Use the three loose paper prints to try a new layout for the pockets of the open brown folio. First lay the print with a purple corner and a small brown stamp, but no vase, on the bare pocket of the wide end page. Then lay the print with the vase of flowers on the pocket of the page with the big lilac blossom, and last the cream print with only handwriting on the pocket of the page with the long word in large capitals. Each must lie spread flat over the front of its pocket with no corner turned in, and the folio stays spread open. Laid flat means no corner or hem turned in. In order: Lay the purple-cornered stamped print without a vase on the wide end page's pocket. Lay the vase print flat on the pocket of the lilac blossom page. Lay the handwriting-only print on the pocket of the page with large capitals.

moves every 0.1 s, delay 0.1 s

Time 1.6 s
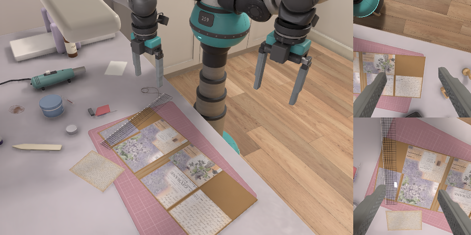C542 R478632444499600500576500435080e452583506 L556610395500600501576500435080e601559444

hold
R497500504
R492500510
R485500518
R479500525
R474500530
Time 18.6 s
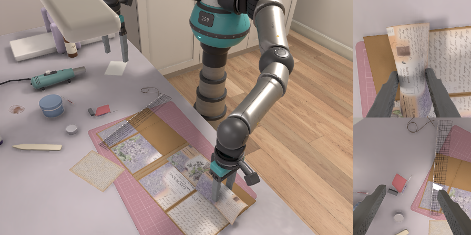C542 R448632478499600500576500435080e430587543 L529679373501600502421502438041e565609428

L500502500
hold
hold
L507507506500500500505
L513513512500500499509
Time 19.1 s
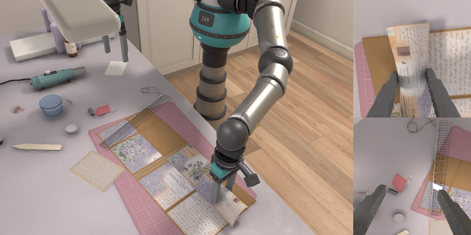C542 R448632478499600500576500435080e430587543 L529680373501600502421502438041e565609428

L513514511
L509512508500500500504
L506508506
L505505503500500500504
L504503502
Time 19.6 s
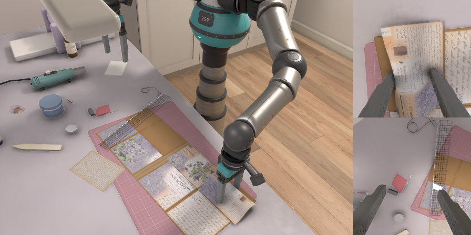C542 R448632478499600500576500435080e430587543 L535686378502600501421502438057e575612429

L503502503500500500512
L504501504e508495500
L505500504500500501513e508497499
L504500503e507499500
L503500502
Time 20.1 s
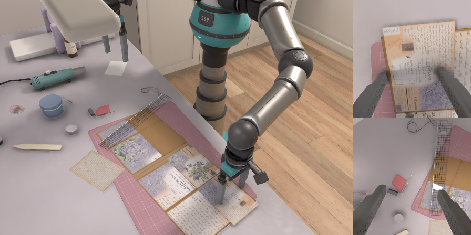C542 R448632478499600500576500435080e430587543 L537687379501600501421502438080e579611429

L502498501
L500496501
hold
hold
hold
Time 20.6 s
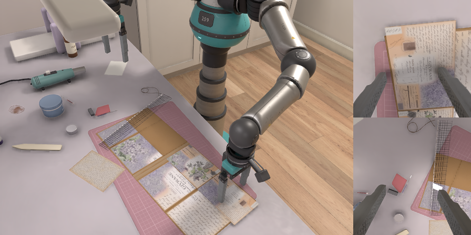C542 R448632478499600500576500435080e430587543 L538686380501600501421502438080e581611429

L500494500
L499487502
L492481509
L484479519
L477485528
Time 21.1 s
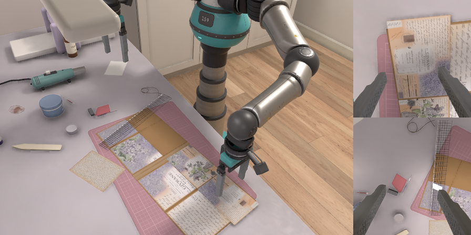C542 R448632478499600500576500435080e430587543 L535679383501600501421501438080e582609429

L472494534499500501500
L469500537
L470502536500500501500
L471505534500500501500
L475507529500500501500
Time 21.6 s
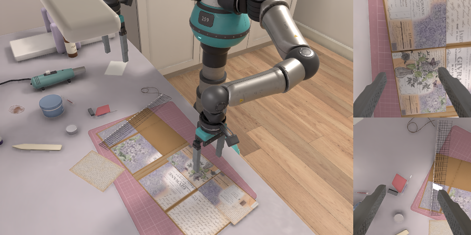C542 R448632478499600500576500435080e430587542 L519677401499600499421499438080e582609429

L484509518
L492509509
L498506503
L500502501
hold
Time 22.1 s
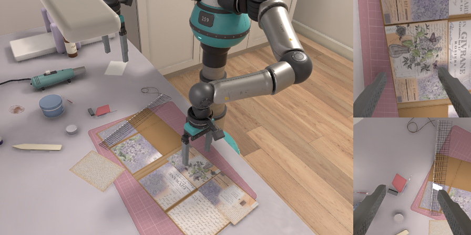C542 R448632478499600500576500435080e430587543 L513681409499600499422499438080e578612429

L500500500
hold
L500502500e499496499
L500504499e500498500
L500506499
L500509500
L500510499
